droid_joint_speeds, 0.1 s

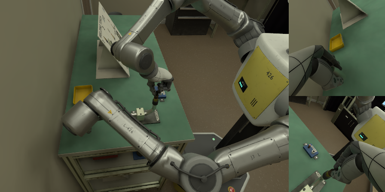R joints 121 25 -122 73 -27 97 20, 522 -1 178, 0 1 -100, -90 -43 0, 0, tips 17 39 134, 17 63 136, 6 47 79, -11 44 70. L joints 70 32 -42 66 82 -73 -27, 799 103 77, 0 0 -100, -42 91 0, 17, tips 16 -33 134, 25 -66 136, 7 -66 135, -11 -47 60. Torso joints 652. Base. Camera 638 488 688, -9 -67 -74, -100 5 8

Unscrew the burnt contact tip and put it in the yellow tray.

[0.26, -0.12, 0.21, 0.34, -1.05, 0.00, -1.60, 1.00, 0.000, 0.000, 0.000, 0.000, 0.000, 0.000, 0.000, 0.001, -0.012, 0.000, 0.001, -0.013, 0.00, 0.00, 0.00, 0.00, 0.00, 0.00, 0.00, 0.98, 0.000, 0.000, 0.000, 0.000, 0.000, 0.000, 0.000, 0.000, 0.000, 0.000, 0.000, 0.000, -0.001, 0.000, 0.000, 0.00]
